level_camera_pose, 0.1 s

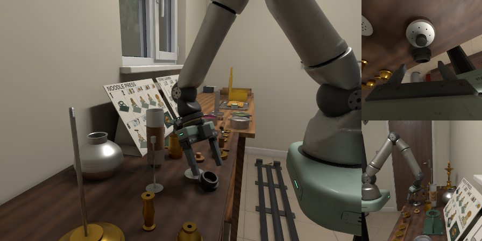R 79 283 567, 30 88 -36, 77 0 64, 84. Base. Camera 350, 0 26 97, 100 -1 0
R520571392530588464577500564084 B500500500

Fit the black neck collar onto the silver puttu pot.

R520572392530588464577500564084
